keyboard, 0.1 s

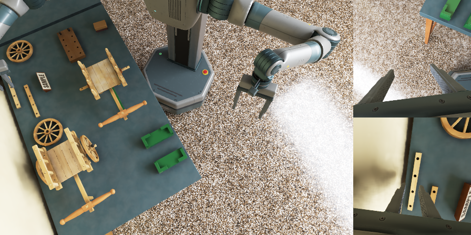R -865 1072 516, -18 98 -10, 86 21 47, 36. L 292 916 330, -2 95 -30, -90 11 41, 100. Base. Camera 1136, 0 95 31, 100 0 0

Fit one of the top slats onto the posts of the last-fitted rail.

R> f3
